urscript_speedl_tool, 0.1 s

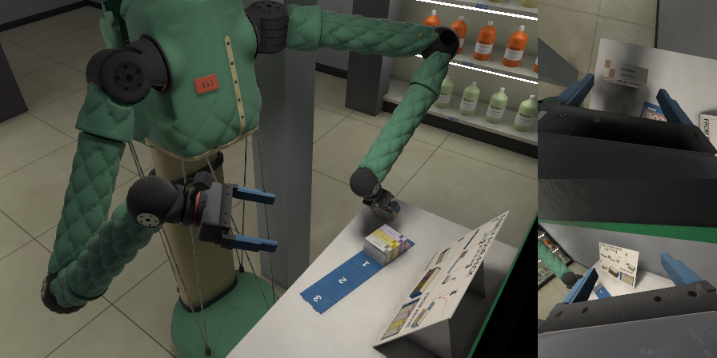R -20 556 588, 96 29 3, 2 2 -100, 110. L 347 1000 1138, 43 77 46, 73 0 -68, 110. Base. Camera 1937, -2 62 79, 100 4 0

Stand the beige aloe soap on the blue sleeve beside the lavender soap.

speedl(in_tool([0.000, 0.000, 0.000, 0.00, 0.00, 0.00]), a=5) # right
rq_move(0) # right
speedl(in_tool([0.000, 0.000, 0.000, 0.00, 0.00, 0.00]), a=5) # left
rq_move(1) # left
set_base([0.000, 0.000, 0.00])
